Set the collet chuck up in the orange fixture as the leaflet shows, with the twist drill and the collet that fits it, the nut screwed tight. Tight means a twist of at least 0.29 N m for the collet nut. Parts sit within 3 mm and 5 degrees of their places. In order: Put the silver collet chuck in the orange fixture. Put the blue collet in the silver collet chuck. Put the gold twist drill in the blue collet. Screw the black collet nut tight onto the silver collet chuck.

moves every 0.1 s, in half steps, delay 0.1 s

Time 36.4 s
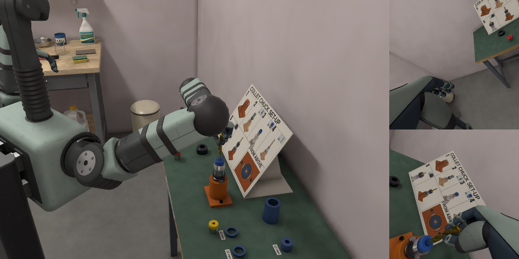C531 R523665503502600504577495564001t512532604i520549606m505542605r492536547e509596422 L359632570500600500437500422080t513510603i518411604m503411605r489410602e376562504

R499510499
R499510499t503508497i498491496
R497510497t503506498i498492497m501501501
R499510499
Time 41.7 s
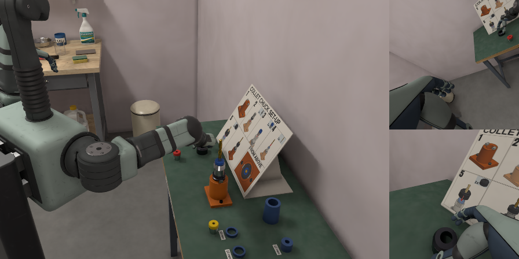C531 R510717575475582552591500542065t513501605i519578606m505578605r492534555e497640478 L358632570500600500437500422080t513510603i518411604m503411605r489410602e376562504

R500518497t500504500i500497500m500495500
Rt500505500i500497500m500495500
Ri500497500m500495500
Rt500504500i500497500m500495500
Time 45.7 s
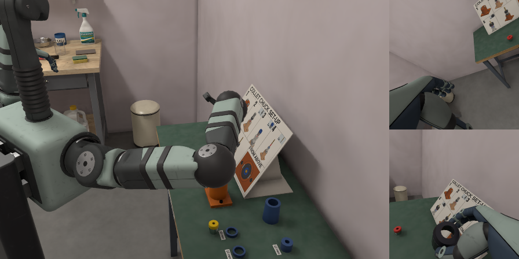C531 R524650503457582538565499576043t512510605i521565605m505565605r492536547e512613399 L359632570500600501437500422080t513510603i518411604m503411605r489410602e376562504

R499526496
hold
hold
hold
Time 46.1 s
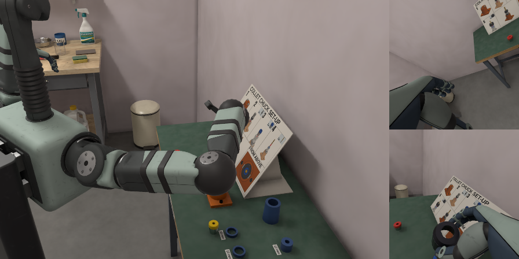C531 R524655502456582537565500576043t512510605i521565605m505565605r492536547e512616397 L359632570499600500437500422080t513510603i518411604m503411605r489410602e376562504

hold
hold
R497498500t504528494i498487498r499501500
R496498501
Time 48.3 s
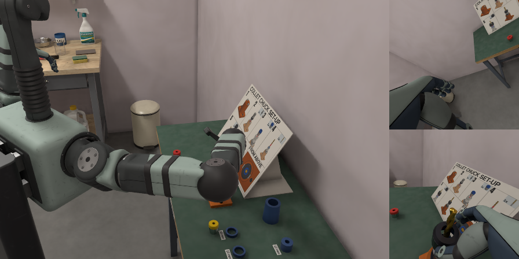C531 R525677502457582537564500576043t514510605i520566605m505565605r491537547e514622398 L359632570499600501437500422080t513510603i518411604m503411605r489410602e376562504

R496508499
R496508499
R497508500
R499508499
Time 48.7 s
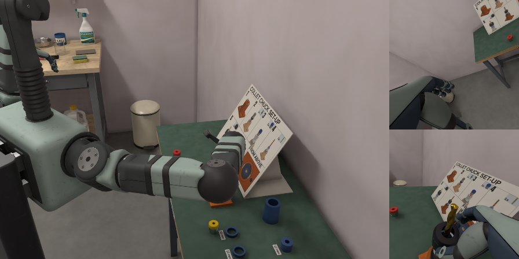C531 R524680502457582537564499576043t512510605i520566605m505565605r491537547e514623398 L359632570499600501437500422080t513510603i518411604m503411605r489410602e376562504

R499508499
R497508497
R496506499
R497504500
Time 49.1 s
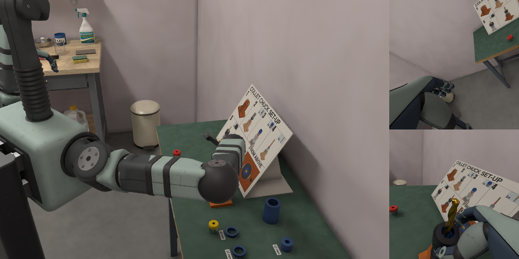C531 R525682502457582537564499577043t512510605i520566605m505565605r491537547e514623399 L359632570499600501437500422080t513510603i518411604m503411605r489410602e376562504

R499502499
R499502499
hold
hold
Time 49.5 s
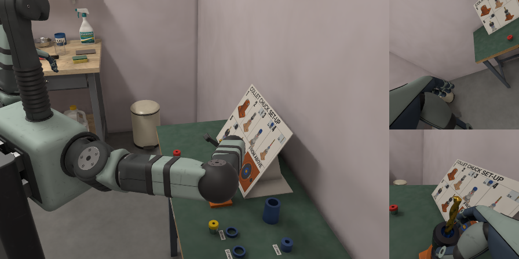C531 R524683502457582537564499577043t512510605i520566605m505565605r491537547e514623399 L359632570499600501437500422080t513510603i518411604m503411605r489410602e376562504

hold
R499500496500508500500
R497500494500518503500
R496500493500532503500
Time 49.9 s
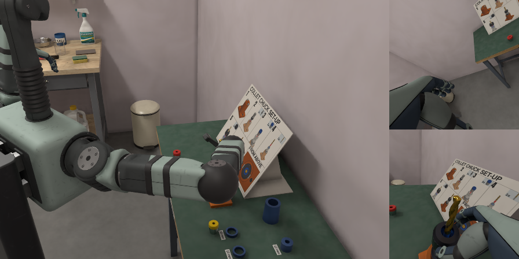C531 R524683502458582539567499574043t512510605i520566605m505565605r491537547e514623399 L359632570499600501437500422080t513510603i518411604m503411605r489410602e376562504

R494500491500546500500e499510496
R493502493500564500500
R490502493499576501500
R492502494500572500500t502527494m499486496
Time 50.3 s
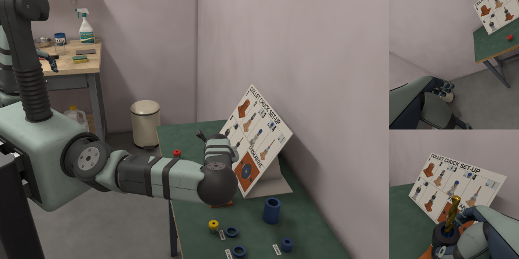C531 R524683501479582554593501536043t512510605i520566605m506565605r491537547e515622401 L359632570499600501437500422080t513510603i518411604m503411605r489410602e376562504

R493502499499560499500
R493500499499554499500
R493500499500552500500
R494500500500552500500
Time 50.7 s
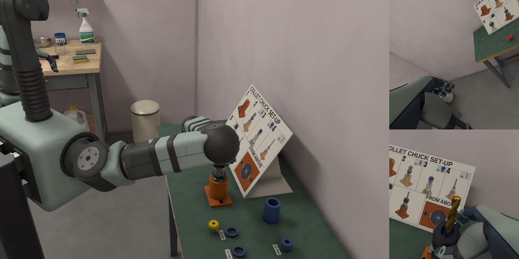C531 R524683501500582557600500500043t513510605i520566605m505565605r491537547e516612417 L359632570499600501437500422080t513510603i518411604m503411605r489410602e376562504

R494498500500554500500e452444654
R494498500500560500500e434452649
R493498501500572500500e411456647
R494498503500576500500e400466632
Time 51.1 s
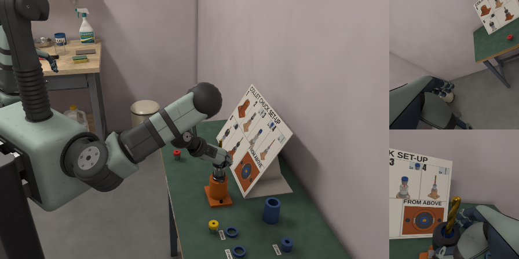C531 R523683501523582553591501459043t512510605i520565605m505564605r491537547e507600448 L359632570499600501437500422080t513510603i518411604m503411605r489410602e376562504

R496498501500560500500e420480590
R499498501500542500500e447492555
R500498500500532500500e460498539
R500498500500530500500e463500534
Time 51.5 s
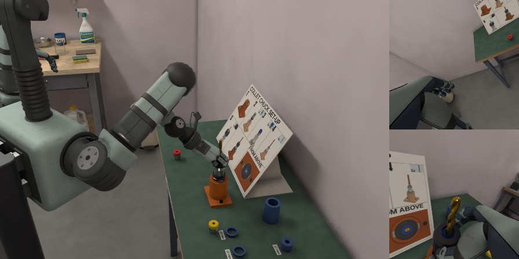C531 R523683502542582539568500427043t511510604i520565605m505565605r491537547e492595468 L358632571500600500437500422080t513510603i518411604m503411605r489410602e376562504

R499498501500530500500t505528494m500487496e466502531
R499498501500536500500e462506535
R499498501500558500500e442516552
R499498504501574501500e430530563
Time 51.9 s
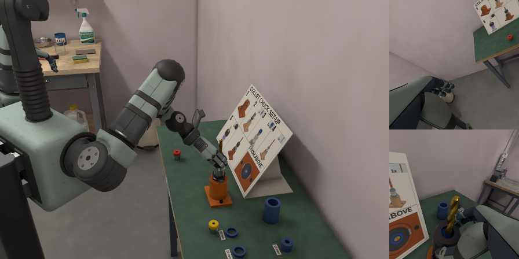C531 R523683501551582527548500412043t512509604i520565605m505564605r491537547e484596475 L358632570500600501437500422080t513510603i518411604m503411605r489410602e376562504

R497498506501570501500e436538558
R499498504501552501500e453538544
R501498501501526501500
R501498499501508501500
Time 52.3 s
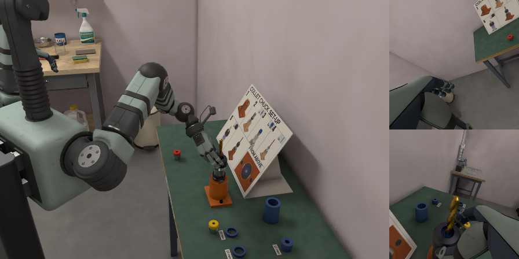C531 R523683502558582503505500400043t512510604i520565605m505565605r491537547e472602487 L358632571500600500437500422080t513510603i518411604m503411605r489410602e376562504

hold
hold
R500502497501496501500t504520497i499491499m500491498
R500506497501490501500t501506500i500497500m500497500
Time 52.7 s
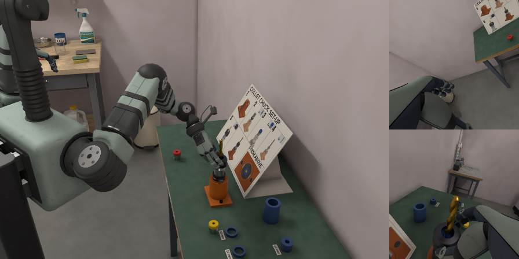C531 R523683502558582503504500400043t511510604i520565605m505565605r491537547e471603487 L358632570500600501437500422080t513510603i518411604m503411605r489410602e376562504

R500506494500478500500t499500500i500501500m500501500
R504506493499460501500t499499500
R507504493499434501500i500501500m500501500
R507500490500412500500t499500500i500501500m500501500
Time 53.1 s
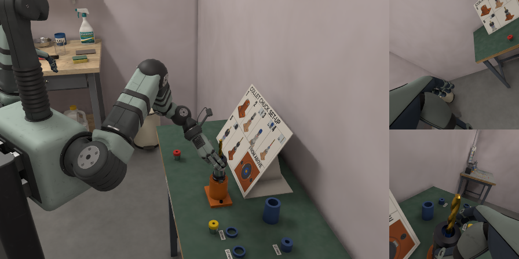C531 R523684502554582519534499406047t512507605i520567606m505567605r491537547e473596483 L358632571500600500437500422080t513510603i518411604m503411605r489410602e376562504

R504498490501400501500t499497500i500503500m500503500
R504498490500400500500t500495500i500506500m500507500r500499503
R504498493500408500500i500506500r500499504
R507500496500416500500t501499500r500499504e559470420
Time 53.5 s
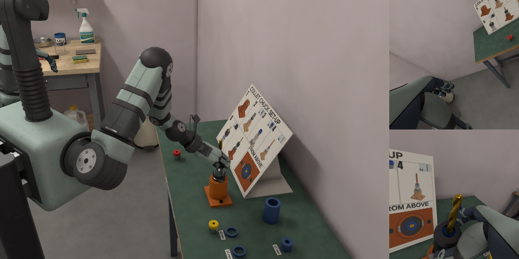C531 R523685501532582547583500445055t511504605i520571606m505571605r491536549e476587473 L358632570500600500437500422080t513510603i518411604m503411605r489410602e376562504

R509500497500424500500t501501500m501502500r500499504e571478401
R509498497500434500500t501502500r501499504e581490386
R507498496500442500500
R507498496500444500500r500499502
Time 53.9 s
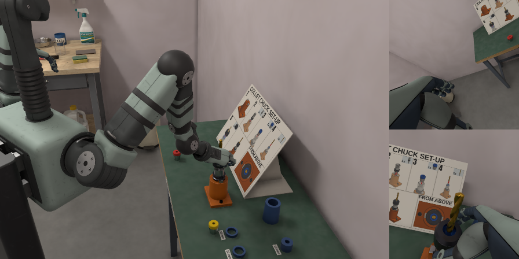C531 R523685501503582557600501494057t512504605i520574606m505574605r491534554e490582453 L359632570500600500437500422080t513510603i518411604m503411605r489410602e376562504

R509498497500440500500
R510498501501434499500
R508498503501430499500
R507498504500420500500
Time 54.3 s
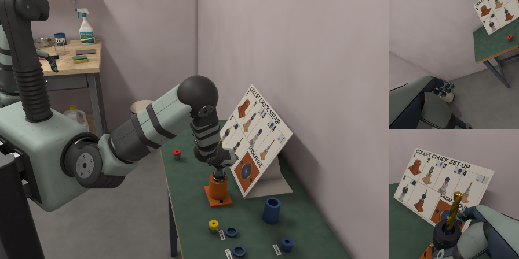C531 R524685501478582553592500538057t513504605i520574606m506574605r491534555e503588428 L359632570500600501437500422080t513510603i518411604m503411605r489410602e376562504

R507498507500406500500
R507498507500398500500
R506498506500398500500
R503498506500400500500
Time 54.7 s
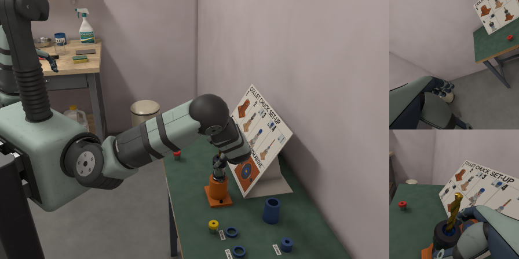C531 R524684502449582527547500588057t513504605i520574606m506574605r491534555e509596423 L359632570500600501437500422080t513510603i518411604m503411605r489410602e376562504

R499498507500398500500
R494498508500398500500
R493498507497402500500
R494498503497420500500
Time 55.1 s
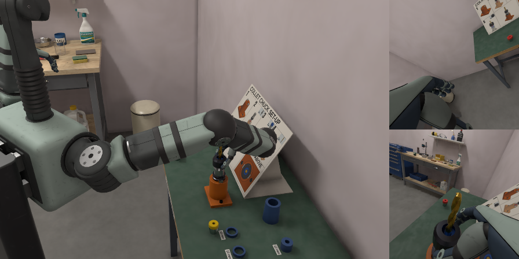C531 R524684503445582485473499596057t513504605i520574606m506574605r491534555e516613438 L359632570499600501437500422080t513510603i518411604m503411605r489410602e376562504

R496498499500450500500
R496498496500480500500
hold
hold
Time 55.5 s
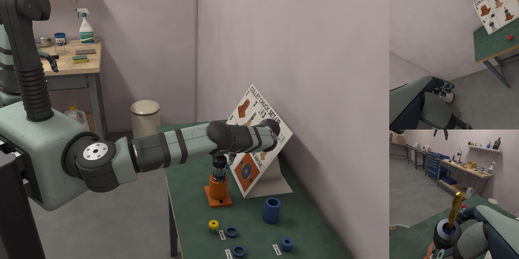C531 R524684503452582469444500583057t513504605i520574606m506574605r491534555e516627447 L359632570499600501437500422080t513510603i518411604m503411605r489410602e376562504

R497498497500500500500
Rm500499500
Rt500504500i500497500m500495500
Rt500507500i500493500
